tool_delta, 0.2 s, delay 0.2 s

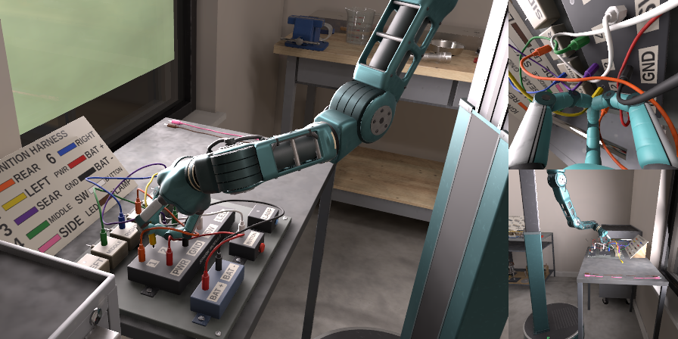R -150 519 749, -54 84 8, 29 27 -92, 1, tips 0 -10 137, 5 3 136, -9 5 137. Base. Camera 1397, 3 46 89, 100 -6 0

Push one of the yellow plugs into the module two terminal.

R505502507500501500499t500513490i486492488m516491486 B500500500
